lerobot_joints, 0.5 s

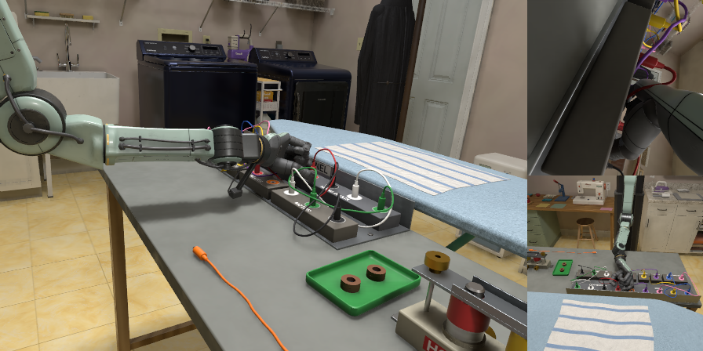R joints 7 11 76 62 -19 -140, 774 -47 49, 84 -44 -32, 49 87 8, 24, tips 23 26 129, 22 87 130, 8 52 88, -13 49 77. Torso joints 684. Base. Camera 184 -773 329, 50 81 -31, 86 -50 6
{"j1.pos": 7.2, "j2.pos": 10.5, "j3.pos": 76.3, "j4.pos": 62.3, "j5.pos": -19.1, "j6.pos": -139.6, "grip.pos": 21, "thumb_x.pos": 22.6, "thumb_y.pos": 25.9, "thumb_z.pos": 128.9, "index_x.pos": 22.3, "index_y.pos": 87.2, "index_z.pos": 129.8, "middle_x.pos": 8.1, "middle_y.pos": 51.6, "middle_z.pos": 87.9, "ring_x.pos": -13.3, "ring_y.pos": 49.4, "ring_z.pos": 77.3, "t1.pos": 684.3, "forward.pos": 0.0, "left.pos": 0.0, "turn_left.pos": 0.0}

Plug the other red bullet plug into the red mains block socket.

{"j1.pos": 5.8, "j2.pos": 5.5, "j3.pos": 85.7, "j4.pos": 48.1, "j5.pos": -20.6, "j6.pos": -124.2, "grip.pos": 23, "thumb_x.pos": 22.3, "thumb_y.pos": 24.5, "thumb_z.pos": 128.5, "index_x.pos": 22.2, "index_y.pos": 88.5, "index_z.pos": 130.1, "middle_x.pos": 8.1, "middle_y.pos": 52.3, "middle_z.pos": 90.0, "ring_x.pos": -13.4, "ring_y.pos": 48.6, "ring_z.pos": 79.6, "t1.pos": 684.3, "forward.pos": 0.0, "left.pos": 0.0, "turn_left.pos": 0.0}
